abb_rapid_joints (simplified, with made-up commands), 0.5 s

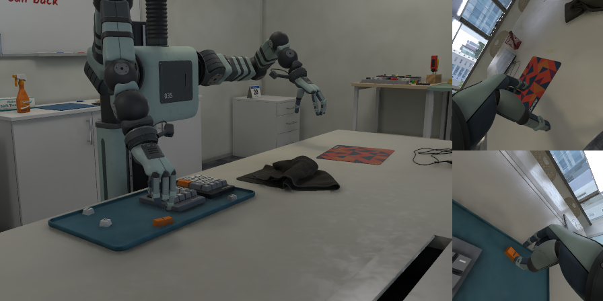R joints 138 23 -26 99 -12 2 -14, 525 -452 46, 0 0 -100, 96 -28 0, 14, tips 13 21 104, 13 57 105, 6 37 62, -9 34 55. L joints 132 98 78 133 83 3 -59, 377 378 128, 1 0 -100, -100 8 -1, 77, tips 12 6 104, 17 -82 106, 4 -85 105, -11 -85 102. Torso joints 591. Base. Camera 1171 -1070 334, -61 77 -20, 78 62 -1
T_ROB_R: MoveAbsJ [137.6,23.5,-25.7,99.3,-12.2,2.2,-14.2], v10, fine, tool0;
T_ROB_R: g_MoveTo 13.9;
T_ROB_R: Set_thumb [12.9,20.6,104.4];
T_ROB_R: Set_index [13.0,57.3,105.1];
T_ROB_R: Set_middle [5.6,36.9,61.7];
T_ROB_R: Set_ring [-8.6,34.1,55.1];
T_ROB_L: MoveAbsJ [132.0,97.6,77.9,132.6,83.2,3.1,-59.0], v10, fine, tool0;
T_ROB_L: g_MoveTo 76.6;
T_ROB_L: Set_thumb [12.3,6.0,104.3];
T_ROB_L: Set_index [17.4,-81.8,106.5];
T_ROB_L: Set_middle [3.5,-84.8,105.0];
T_ROB_L: Set_ring [-10.7,-84.9,102.5];
Set_torso [590.6];
Set_base [0.0,0.0,0.0];

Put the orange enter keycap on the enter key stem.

T_ROB_R: MoveAbsJ [134.2,24.5,-24.6,98.1,-12.6,4.4,-14.5], v40, fine, tool0;
T_ROB_R: g_MoveTo 13.8;
T_ROB_R: Set_thumb [12.7,20.7,104.4];
T_ROB_R: Set_index [12.9,57.1,105.1];
T_ROB_R: Set_middle [5.5,37.1,61.3];
T_ROB_R: Set_ring [-8.6,34.1,55.2];
T_ROB_L: g_MoveTo 76.9;
T_ROB_L: Set_thumb [12.4,6.5,104.5];
T_ROB_L: Set_index [17.8,-85.1,105.3];
T_ROB_L: Set_middle [3.7,-84.8,105.1];
T_ROB_L: Set_ring [-11.3,-84.5,102.3];
